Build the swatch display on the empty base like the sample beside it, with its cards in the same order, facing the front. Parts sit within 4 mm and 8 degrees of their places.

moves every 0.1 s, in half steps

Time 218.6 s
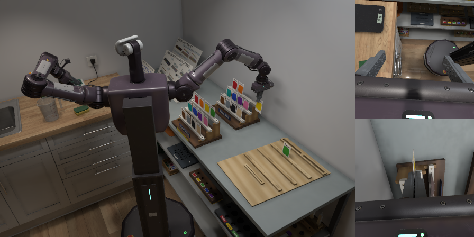C534 R614737641496600498411495454000e556636597 L344700638558577527543500410110e331646542

R475470599
R474468600
R472468599499498502500
R473468598
R475472596
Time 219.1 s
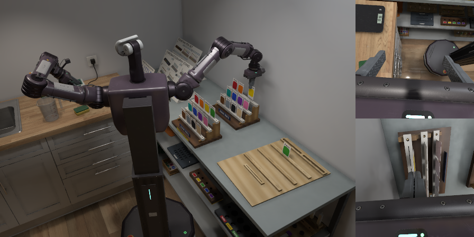C534 R606728670495600497412494454000e552638615 L344700638558577527543500410110e331646542

R477486581
R482504563
R490520537502498501500
R497528512
R500520500
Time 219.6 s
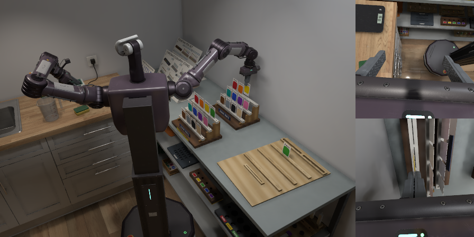C534 R603732682494600497412493453000e550645625 L344700638558577527543500410110e331646541

hold
hold
hold
hold
hold
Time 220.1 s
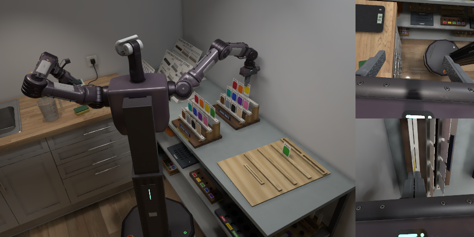C534 R603733682494600497412494453000e550645625 L344700638558577527543500410110e331646541

R499498494
R500498493
R499498494
hold
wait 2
R497500498
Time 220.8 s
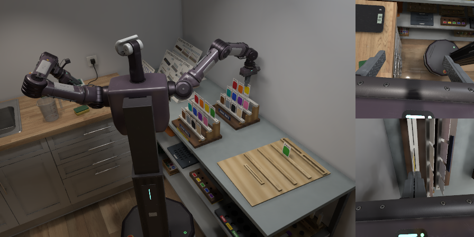C534 R603733682494600497412494453000e550645625 L344700638558577527543500410110e331646541

R495502497
R495504497
R497506498
R499508497
R499508497
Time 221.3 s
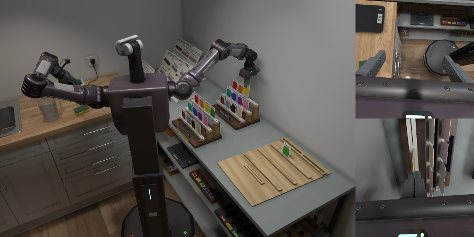C534 R603735682494600497412494453000e551645624 L344700638558577527543500410110e331646541

R499508497
R498508496
R496508495
R495506497
R495508497
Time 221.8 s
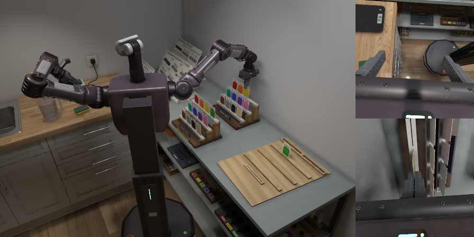C534 R602737682495600497412494453000e551646624 L344700638558577527543500410110e331646541

R498508496
R498506496
hold
hold
R498502496499500502520
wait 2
